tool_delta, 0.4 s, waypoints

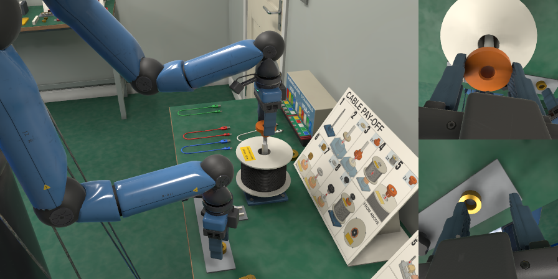R -5 774 721, 0 100 0, -26 0 -96, 50. L 131 599 983, 0 100 0, 15 0 -99, 53. Base. Camera 1630, -2 54 84, 100 4 0

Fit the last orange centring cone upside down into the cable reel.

R497488501 L498500507500500500490 B500500500
